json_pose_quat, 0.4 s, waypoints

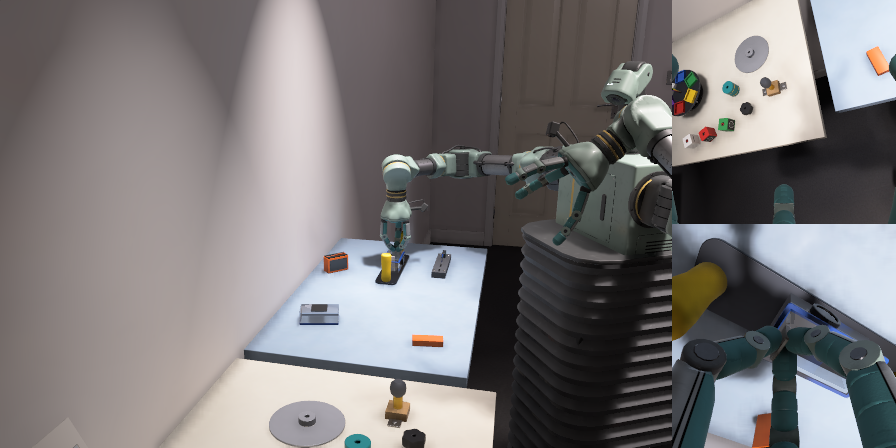R 424 -462 863, -2 -3 -100, 49 87 -4, 3, tips 0 -10 147, 8 5 146, -7 5 147. L 411 245 1177, 74 -23 -63, -31 -95 -2, 142, tips 0 82 147, 71 -41 147, -71 -41 147. Base. Camera 1034 1256 1483, -23 -93 -29, -97 24 -1
{"right": {"position": [0.424, -0.462, 0.863], "rotation": [0.007, -0.253, -0.967, 0.019], "gripper": 0.003, "thumb": [0.000, -0.010, 0.147], "index": [0.008, 0.005, 0.146], "middle": [-0.007, 0.005, 0.147]}, "left": {"position": [0.411, 0.245, 1.177], "rotation": [0.059, 0.892, -0.145, 0.425], "gripper": 0.142, "thumb": [0.000, 0.082, 0.147], "index": [0.071, -0.041, 0.147], "middle": [-0.071, -0.041, 0.147]}, "base": [0.000, 0.000, 0.000]}

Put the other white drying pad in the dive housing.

{"right": {"position": [0.424, -0.462, 0.870], "gripper": 0.010, "thumb": [0.000, -0.014, 0.147], "index": [0.012, 0.007, 0.146], "middle": [-0.011, 0.007, 0.146]}, "left": {"position": [0.412, 0.245, 1.177], "rotation": [0.059, 0.891, -0.145, 0.425]}}
